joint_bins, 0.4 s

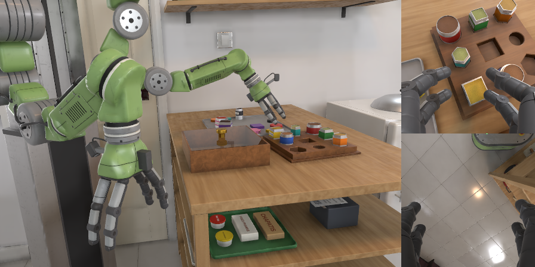R joints 11 -23 74 66 111 159 10, 451 -266 928, 0 0 -100, -1 100 0, 126, tips 18 -74 147, 18 74 147, -18 74 147, -18 -74 147. L joints 45 -33 92 47 41 -88 90, 485 509 953, 55 19 -82, 32 -95 0, 47, tips 18 32 147, 18 -32 146, -18 -32 147, -18 32 147. Torso joints 722. Base. Camera 830 -648 1226, -49 83 -27, 87 50 -4

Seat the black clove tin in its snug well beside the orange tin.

128 128 128 128 128 128 128 255 128 128 128 128 128 128 128 128 128 128 128 128 177 148 122 113 160 109 87 96 128 128 128 128 128 128 128 128 128 128 128 128 128 128 128 128
